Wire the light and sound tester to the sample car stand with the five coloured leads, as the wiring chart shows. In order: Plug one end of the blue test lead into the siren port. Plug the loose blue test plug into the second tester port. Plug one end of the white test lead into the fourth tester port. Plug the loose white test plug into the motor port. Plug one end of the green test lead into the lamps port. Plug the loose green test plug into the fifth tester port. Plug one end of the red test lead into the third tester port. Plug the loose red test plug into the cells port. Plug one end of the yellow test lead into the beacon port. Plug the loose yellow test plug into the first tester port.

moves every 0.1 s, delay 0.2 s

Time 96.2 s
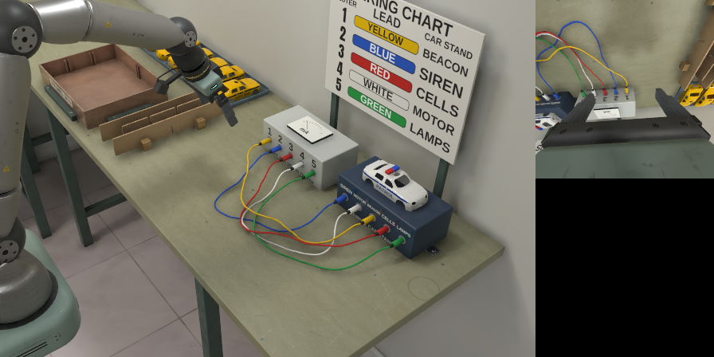C538 R471683548530593523440500580110e397597471

hold
hold
hold
hold
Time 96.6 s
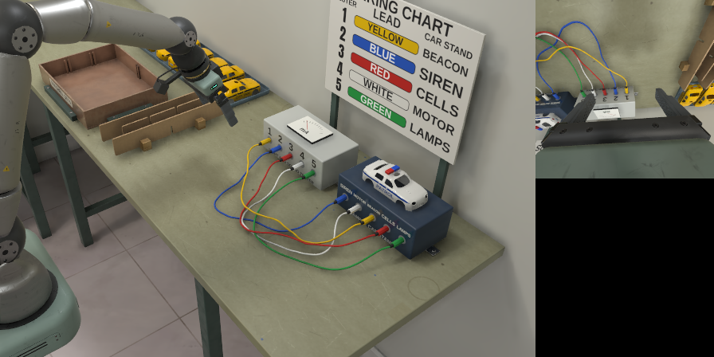C538 R471683548530593523440500580110e397597471

hold
hold
hold
hold
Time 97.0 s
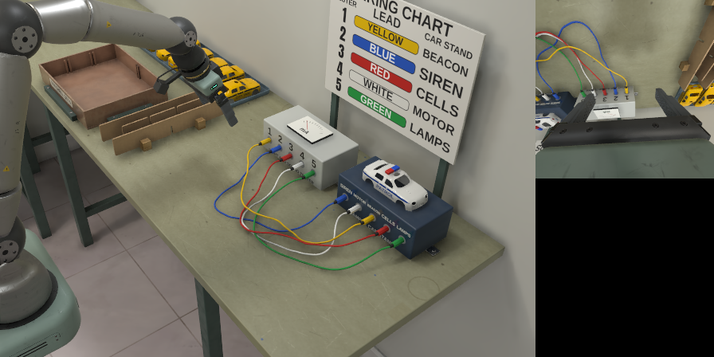C538 R471683548530593523440500580110e397597471

done
